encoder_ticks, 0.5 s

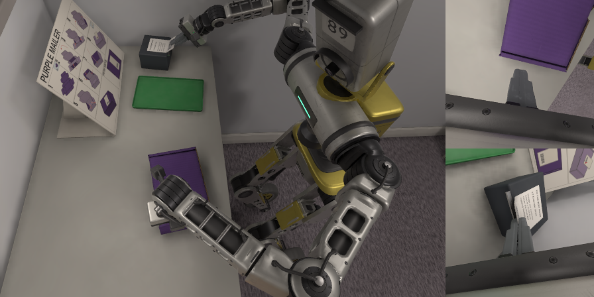R joints 99 122 -113 115 58 -30 -63, 343 -578 97, 73 -24 -64, 60 -21 77, 0. L joints 97 38 -95 93 100 -83 -36, 479 141 140, 0 -14 -99, -100 0 0, 0. Torso joints 367. Base. Camera 495 419 892, -21 -50 -84, -96 27 8
3176,3435,764,3357,2711,1702,1333,0,3150,2486,970,3105,3186,1108,1637,0,367,0,0,2048

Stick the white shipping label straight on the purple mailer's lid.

3175,3437,775,3359,2727,1689,1321,0,3151,2486,970,3105,3186,1108,1637,0,367,0,0,2048
